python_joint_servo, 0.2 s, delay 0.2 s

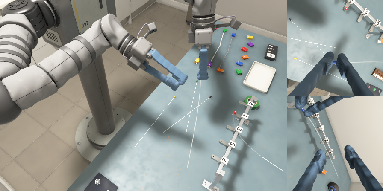R joints 94 50 -88 137 60 -101 -140, 573 -148 298, 92 8 -39, 40 -19 90, 40. L joints 86 13 -66 85 111 -117 -51, 614 -30 250, 30 -20 -93, 34 -89 30, 7. Camera 718 -556 750, -34 53 -78, 84 55 0
right.servo_j([1.640, 0.866, -1.540, 2.396, 1.043, -1.759, -2.444])
right.gripper.move(0.040)
left.servo_j([1.507, 0.230, -1.145, 1.479, 1.942, -2.051, -0.897])
left.gripper.move(0.007)

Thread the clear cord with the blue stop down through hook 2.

right.servo_j([1.690, 0.798, -1.606, 2.430, 1.041, -1.883, -2.598])
left.servo_j([1.663, 0.177, -1.228, 1.561, 2.086, -2.075, -0.556])
left.gripper.move(0.005)
